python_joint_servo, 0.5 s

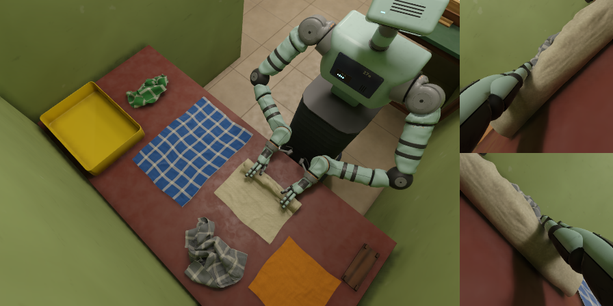R joints 35 29 -64 96 -4 -78 108, 511 -82 -2, 46 0 -89, 89 -1 46, 24, tips 46 87 62, 22 120 81, 4 127 88. L joints 39 36 -70 98 -2 -77 115, 511 107 -2, 46 -1 -89, -89 0 -46, 25, tips 47 -87 62, 23 -122 80, 4 -129 85. Torso joints 265. Base. Camera 927 111 1178, -30 -27 -91, -68 73 1
right.servo_j([0.614, 0.507, -1.109, 1.677, -0.072, -1.360, 1.892])
right.gripper.move(0.024)
right.move_thumb(0.046, 0.087, 0.062)
right.move_index(0.022, 0.120, 0.081)
right.move_middle(0.004, 0.127, 0.088)
left.servo_j([0.681, 0.622, -1.213, 1.717, -0.032, -1.350, 2.002])
left.gripper.move(0.025)
left.move_thumb(0.047, -0.087, 0.062)
left.move_index(0.023, -0.122, 0.080)
left.move_middle(0.004, -0.129, 0.085)
torso.move(0.265)
base.move(0.000, 0.000, 0.000)

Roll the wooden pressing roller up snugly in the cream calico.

right.servo_j([0.611, 0.506, -1.110, 1.674, -0.078, -1.357, 1.894])
right.move_thumb(0.046, 0.088, 0.062)
right.move_middle(0.004, 0.129, 0.085)
left.servo_j([0.678, 0.622, -1.214, 1.713, -0.039, -1.345, 2.004])
left.move_thumb(0.046, -0.088, 0.062)
left.move_middle(0.004, -0.128, 0.086)
